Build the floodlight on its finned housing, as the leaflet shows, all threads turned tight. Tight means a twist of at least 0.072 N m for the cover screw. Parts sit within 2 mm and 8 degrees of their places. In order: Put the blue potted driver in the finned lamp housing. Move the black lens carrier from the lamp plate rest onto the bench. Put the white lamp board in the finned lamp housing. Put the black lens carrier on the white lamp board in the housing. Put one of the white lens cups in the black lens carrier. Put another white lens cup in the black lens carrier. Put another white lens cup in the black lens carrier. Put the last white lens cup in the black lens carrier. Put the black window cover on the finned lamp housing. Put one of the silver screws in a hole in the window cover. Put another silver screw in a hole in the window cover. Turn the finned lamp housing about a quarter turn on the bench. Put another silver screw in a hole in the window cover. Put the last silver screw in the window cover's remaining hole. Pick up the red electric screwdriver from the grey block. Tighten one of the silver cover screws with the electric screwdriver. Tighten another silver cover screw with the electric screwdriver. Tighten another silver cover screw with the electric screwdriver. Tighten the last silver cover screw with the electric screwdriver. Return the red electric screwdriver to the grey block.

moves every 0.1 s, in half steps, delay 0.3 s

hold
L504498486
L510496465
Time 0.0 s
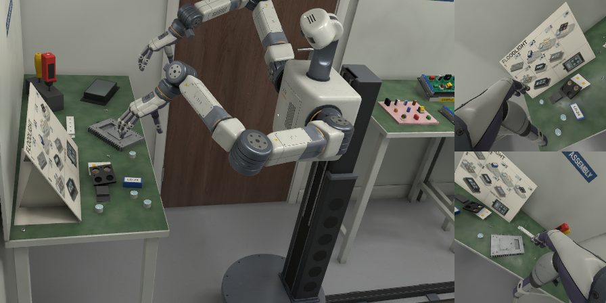C532 R467715716500600500403500474096t515488623i521606624m504606625r487607622l472604602e552653777 L465719608500600500597500526096t515512623i521394624m504394625r487393622l472396602e543695555

L514498451
L513502453
L508504468
L502502486
hold
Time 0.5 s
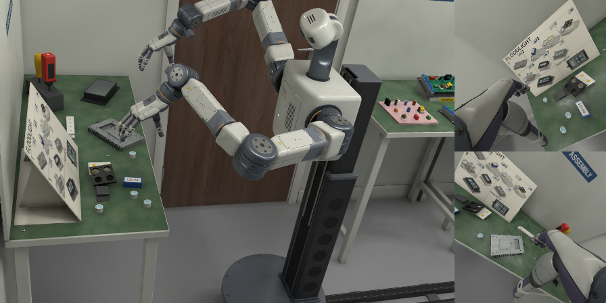C532 R467715716500600500403500474096t515488623i521606624m504606625r487607622l472604602e552653777 L467719602500600500597500526096t515512623i521394624m504394625r487393622l472396602e546695552

hold
hold
B500500501
B501500508
B504500520
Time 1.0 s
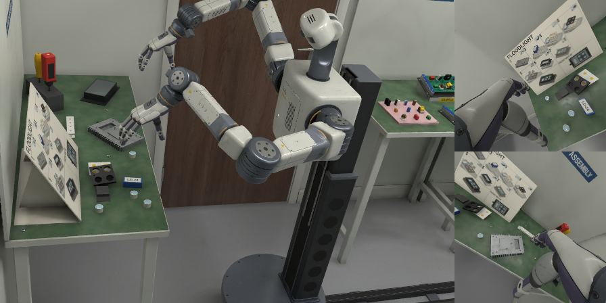C532 R467715716500600500403500474096t515488623i521606624m504606625r487607622l472604602e552653777 L467719599500600500597500526096t515512623i521394624m504394625r487393622l472396602e548696549

B506500534
B509500546
B511499557
B512498565
B513498573
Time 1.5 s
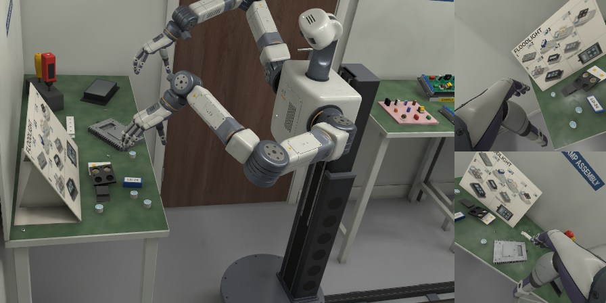C532 R460715702500600500406500466096t515488623i521606624m504606625r487607622l472604602e540653770 L472719585500600500594500534096t515512623i521394624m504394625r487393622l472396602e557696543

B514498575
B514497576
B513496574
B512495572
B511495565
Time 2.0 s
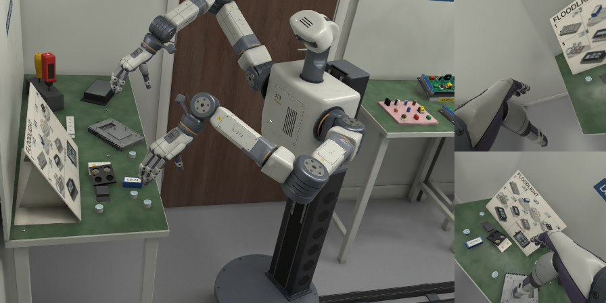C532 R449715664500600500417500445096t515488623i521606624m504606625r487607622l472604602e514653751 L488719553500600500583500555096t515512623i521394624m504394625r487393622l472396602e577696533

B509496556
B507496544
B505497532
B503498518
hold
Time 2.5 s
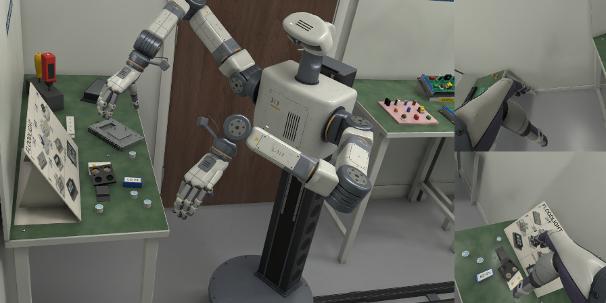C532 R447715625500600500432500426096t515488623i521606624m504606625r487607622l472604602e488652724 L511719526500600500568500574096t515512623i521394624m504394625r487393622l472396602e604696528

hold
hold
hold
hold
Ri500501500
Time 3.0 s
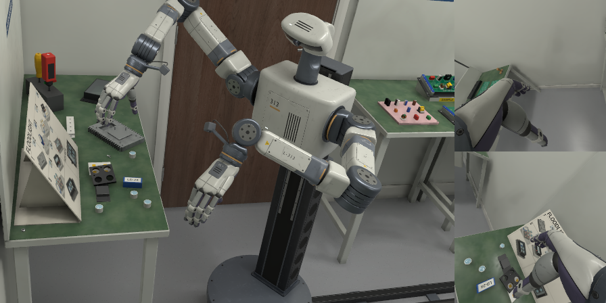C532 R448715618500600500436500423096t515488623i521606624m504606625r487607622l472604602e483653716 L516719522500600500564500577096t515512623i521394624m504394625r487393622l472396602e611696528

Rt500495498i500507497m500503498r500501499
Rt498487494i500513493m500511494r500507496l500503498
Rt499481488i500523485m500519488r500514492l499509493
Rt502481485i500521484m500519486r500516490l498517486
Rt500488489i500511490m500512490r500515488l498518484
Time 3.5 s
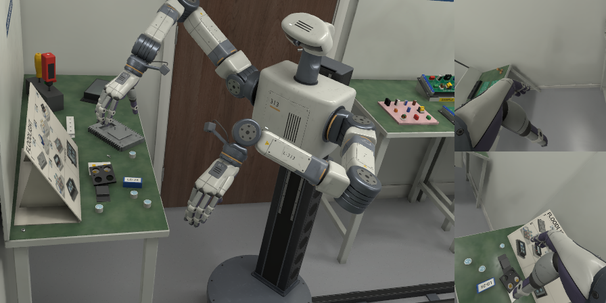C532 R448715618500600500436500423096t515485622i521608623m504608624r487607621l472604602e483653717 L516719522500600500564500577096t515512623i521394624m504394625r487393622l472396602e611696528

Rt500495494i500504495m500506494
Rr500507494l499506493
hold
R498500510t500503503i500498501r500497503l501498503
R493498534t500507505i500494504m500498501
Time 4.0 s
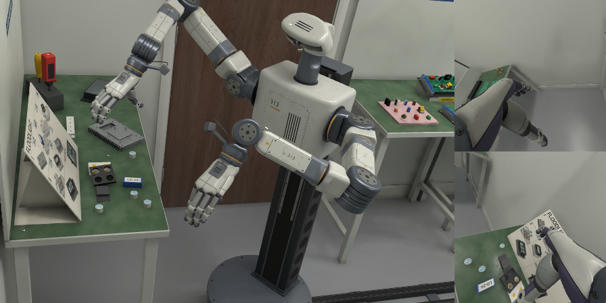C532 R448715618500600500436500423096t515464607i521630608m504629609r487628606l470624585e483653716 L516719522500600500564500577096t515512623i521394624m504394625r487393622l472396602e611696528

R488504565t500503503i500497502m500498502
R483524589t500507505i500495503m500497502
R481542599t500498499i500500501m500499502e512586589
R484554598t500501500i500499501m500499500e524574582
R484556592t500496498i500501500m500500501e542538567
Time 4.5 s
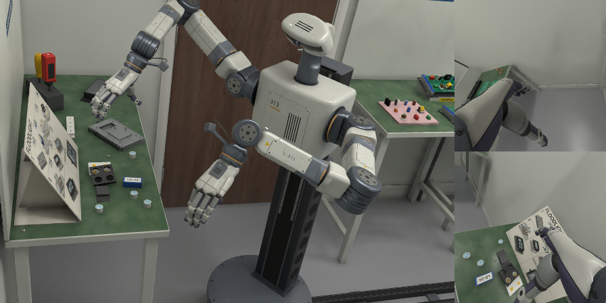C532 R446716629500600500436500423096t515469611i521625610m504628610r487626609l470622587e484661728 L516719522500600500564500577096t515512623i521394624m504394625r487393622l472396602e611696528

R484560592t500502502i500498501m500499501e555504554
R484564596t500508505i500495502m500497501
R484566598t500499500i500501500m500499502
R483566595m500500501
R483568595
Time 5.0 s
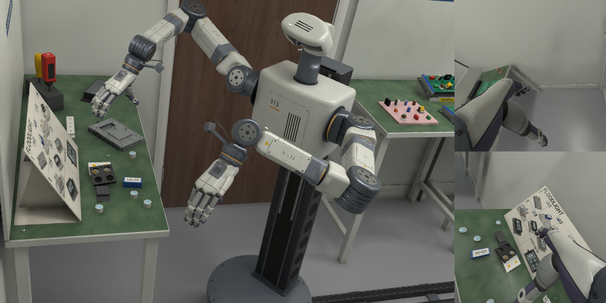C532 R442729650500600499436500423096t515470612i521624612m504627611r487626609l470622587e491671742 L516719522500600500564500577096t515512623i521394624m504394625r487393622l472396602e611696528

R484570594
R484572592
R483572589
R483574589
R484578587502498501500
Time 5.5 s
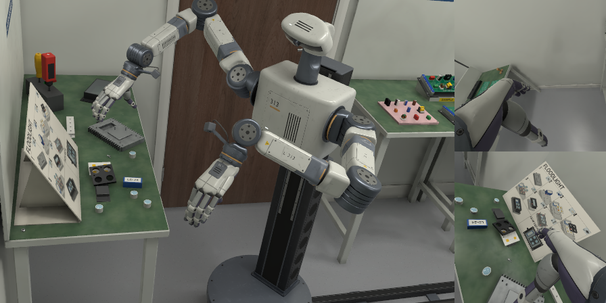C532 R437748676500600499436500423096t515468611i521626611m504626612r487626609l470622587e504671752 L516719522500600500564500577096t515512623i521394624m504394625r487393622l472396602e611696528

R486582584
R486578573
R490568555
R494552532
R498528514
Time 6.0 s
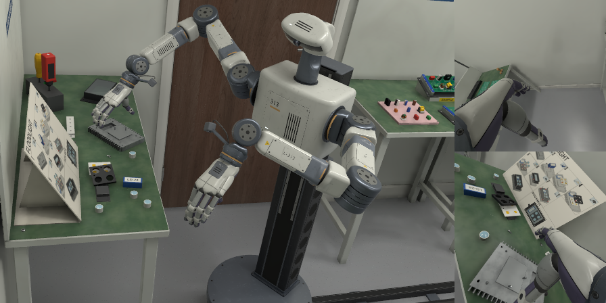C532 R434766696500600500436500423096t515468611i521626611m504626612r487626609l470622587e507678756 L516719522500600500564500577096t515512623i521394624m504394625r487393622l472396602e611696528

hold
hold
hold
R503512497
R504524495
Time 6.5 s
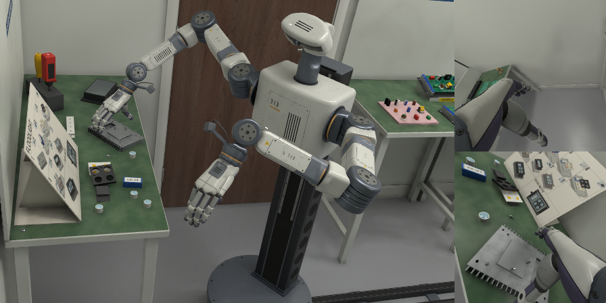C532 R433774702500600500437500423096t515468611i521626611m504626612r487626609l470622587e507685758 L516719522500600500564500577096t515512623i521394624m504394625r487393622l472396602e611696528

R504534495
R501534498
R500530500
R499522502
R500514500
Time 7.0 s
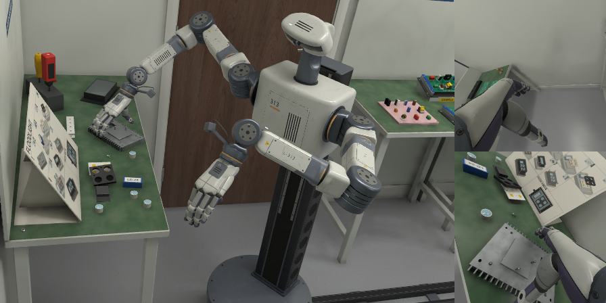C532 R433779701500600500437500423096t515468611i521626611m504626612r487626609l470622587e505686757 L516719522500600500564500577096t515512623i521394624m504394625r487393622l472396602e611696528

hold
hold
hold
Rt500507505i500486510m500488509r500488509l501490510
Rt500513508
Ri500486508m500487508r500488508l501489509
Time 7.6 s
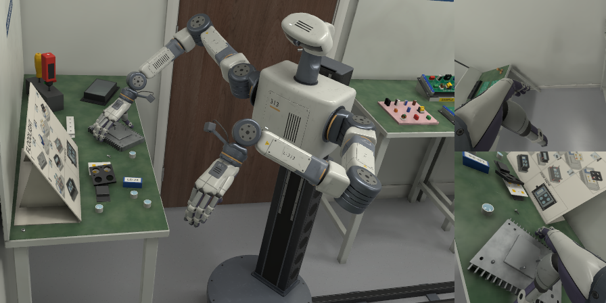C532 R433783701500600500437500423096t515468611i521626611m504626612r487626609l470622587e503688757 L516719522500600500564500577096t515512623i521394624m504394625r487393622l472396602e611696528

Rt500501501i500496501l501495504
Rt500501499i500491504m500498500r500499500l500493505
Rt501513506i500485506m500495501r500497501
Rt501526509i499479507m500492501r500496501
Rt500528509i499475507m500489501r500495502
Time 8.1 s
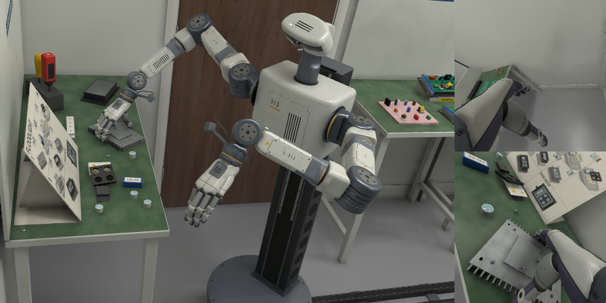C532 R433783701500600500437500423096t515473615i521615619m504614621r487614618l472609599e503688757 L516719522500600500564500577096t515512623i521394624m504394625r487393622l472396602e611696528

Rt501529509i499472509m500485504r500495502l501498501
Rt501532508i499471509l501497501
Rr500495502
Rt500530507i500473508m500488502
R502504501501502498500t500524507i500476508m500489502
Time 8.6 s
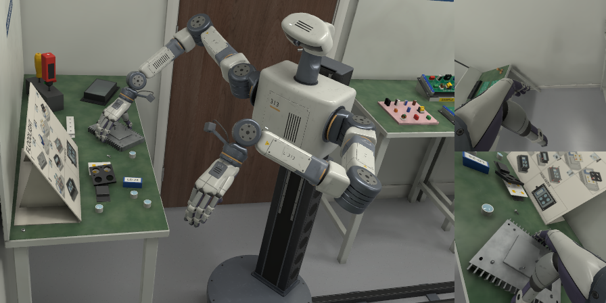C532 R433783701499600500437500422096t515476617i521615620m504612622r487613618l472603603e503688757 L516719522500600500564500577096t515512623i521394624m504394625r487393622l472396602e611696528

R502502501t499518506i500478508m500491502r501496501
R502496501t499516505i499479508
R502490501t500514504i499479507m501492501r500497501
R499490502503506499500t500513504i499480507m501493501
R497492501503514499500t499511503i500481507r500498501
R494492499503526499500t498509503i499482507m500494501
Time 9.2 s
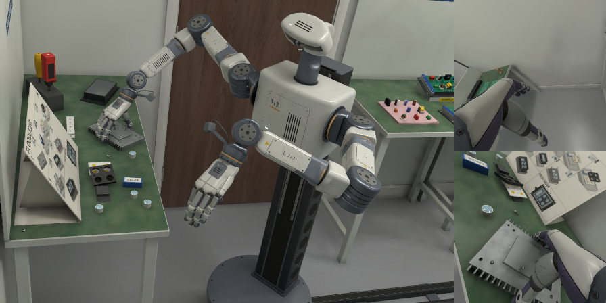C532 R433782701500600499437499423096t515476617i521616619m504612623r488613618l472602603e504688757 L516719522500600500564500577096t515512623i521394624m504394625r487393622l472396602e611696528

R491494500502534501500
R488494501502532501500t502507502r499496501
R491494500502526501500m498494501
R492492503500522500500t504507502i496483506
R494492504500520500500r500497501
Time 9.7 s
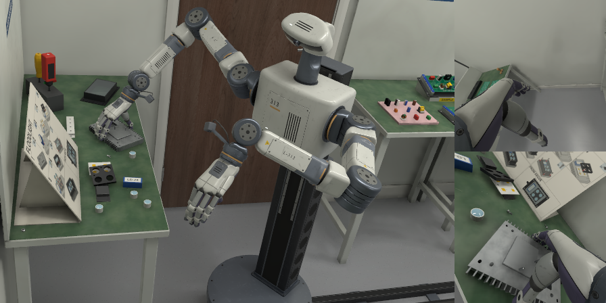C532 R433782701500600500425500434096t512476617i524616620m506613623r488614618l472602603e501681754 L516719522500600500564500577096t515512623i521394624m504394625r487393622l472396602e611696528

R493492501501520498500t501507502i497482507e443430404
R491494500503528499500t500511503i497480507m499492501e438434386
R490496498503536499500t499512504i497479507r500496501e445450389
R489496499503542499500
R488498501503544499500t501514504i498481506
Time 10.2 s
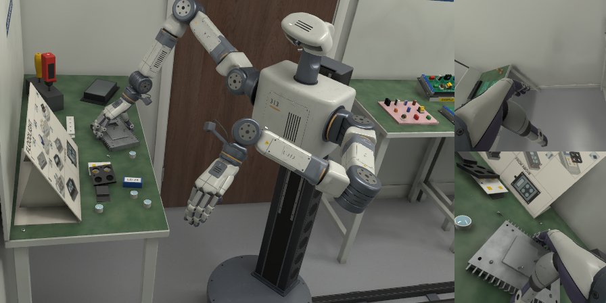C532 R431781700500600499415499447096t516476617i522615620m504613623r488613618l472602603e489665737 L516719522500600500564500577096t515512623i521394624m504394625r487393622l472396602e611696528

R487504500501544498500t505514505i498485505
R488510503501542498500t505514505i499486504m500491503r499499500l500500501
R493512506500536500500t506515505m500492503r499500500l500498502
R493512506500530500500t509514505r499500500e478502442
R493516506t512509504i496493502m497494502r499501500e481506456
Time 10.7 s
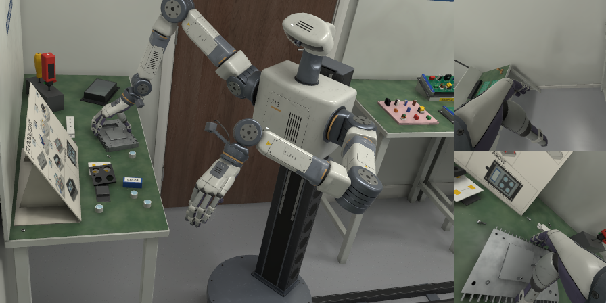C532 R429780699500600500403500476096t507480618i522605625m505610623r489611618l472602603e479655714 L516719522500600500564500577096t515512623i521394624m504394625r487393622l472396602e611696528

R493518506t515505503i496495501m496494501e484510468
R494522508t516503503i496496501m496495501
R494524508t516502503i496497501
R497524507t516502503i497498501r499500500
Rt516501502i498498501m498497501
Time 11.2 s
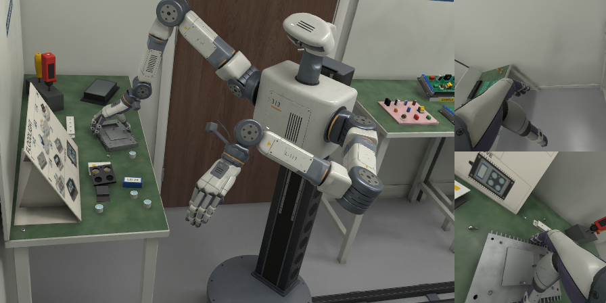C532 R428780699499600501401499488096t498479616i524603625m507610624r489613617l472600605e475655703 L517719522500600500564500577096t515512623i521394624m504394625r487393622l472396602e611696528

Rr499499500
Rr499500500
Rt514503503i498496501m498496501
Rt513501503i498499500m498498500r498500500l499503498
Rt514496500i498510495m498506495r498504497l499512492
